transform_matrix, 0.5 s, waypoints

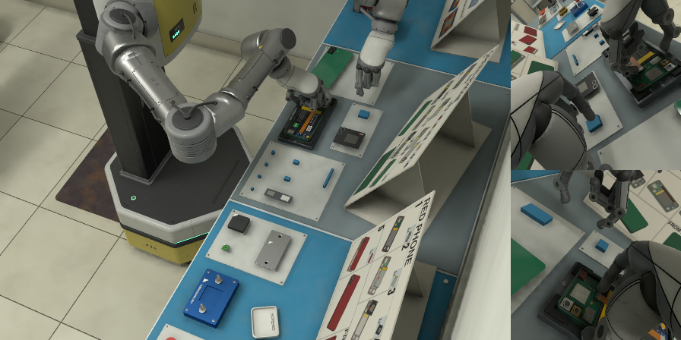R 549 -71 21, 1 12 -99, 100 6 2, 30, tips 14 19 122, 16 83 123, 7 47 80, -11 43 71. L 675 21 56, 0 0 -100, 0 100 0, 39, tips 13 -13 128, 16 -88 130, 7 -47 80, -11 -43 72. Camera 1024 -1226 1292, -31 55 -78, 91 42 -7
right matrix: -0.064 0.998 0.007 0.549 0.990 0.062 0.123 -0.071 0.122 0.015 -0.992 0.021; gripper: 0.030; thumb: 0.014 0.019 0.122; index: 0.016 0.083 0.123; middle: 0.007 0.047 0.080; ring: -0.011 0.043 0.071
left matrix: -1.000 0.003 -0.001 0.675 0.003 1.000 0.003 0.021 0.001 0.003 -1.000 0.056; gripper: 0.039; thumb: 0.013 -0.013 0.128; index: 0.016 -0.088 0.130; middle: 0.007 -0.047 0.080; ring: -0.011 -0.043 0.072

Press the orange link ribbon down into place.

right matrix: -0.064 0.998 0.008 0.546 0.990 0.063 0.123 -0.071 0.122 0.015 -0.992 0.021; thumb: 0.015 0.019 0.122; index: 0.016 0.082 0.123; middle: 0.007 0.047 0.079
left matrix: -1.000 0.003 0.000 0.675 0.003 1.000 0.003 0.021 0.000 0.003 -1.000 0.056; index: 0.017 -0.089 0.130; middle: 0.007 -0.047 0.081
